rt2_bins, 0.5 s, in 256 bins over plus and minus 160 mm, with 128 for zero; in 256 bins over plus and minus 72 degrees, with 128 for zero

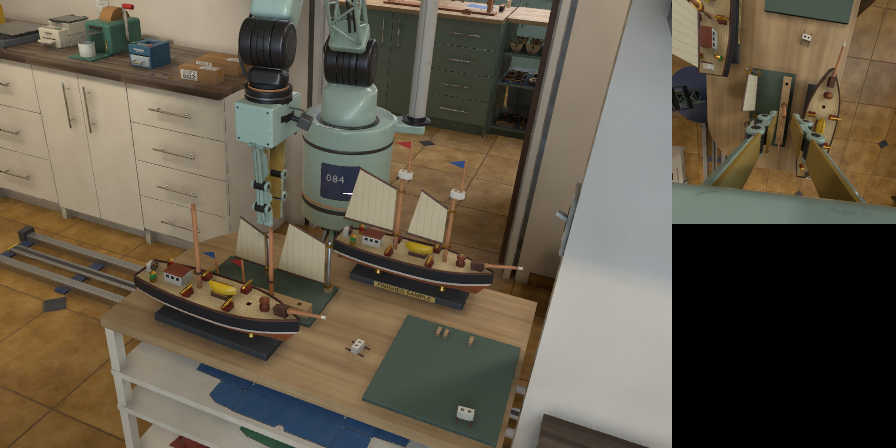R 748 -64 1047, 0 0 -100, 97 -26 0, 29. Base. Camera 1814 217 1635, -87 -12 -49, -16 99 4

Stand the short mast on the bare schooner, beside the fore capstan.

0 128 128 87 128 128 128 213 128 128 128
